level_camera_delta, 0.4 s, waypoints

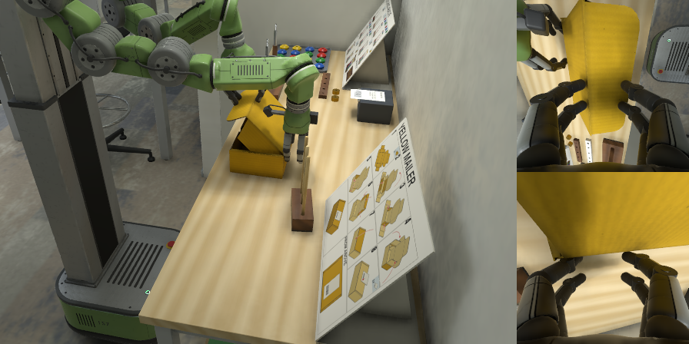R 116 665 1054, 5 98 20, 21 -20 96, 56, tips 19 -36 147, 18 36 147, -18 37 147, -18 -36 147. L -21 554 1153, 24 97 -5, -95 24 21, 50, tips 19 33 147, 18 -33 146, -18 -33 146, -18 33 147. Base. Camera 1583, 1 58 82, 100 -2 0

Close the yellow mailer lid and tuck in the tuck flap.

R502500502500499500501t500500500i500501500m500500500r500500500 L509507498500499499500i500500500m500500500r500501500 B500500500
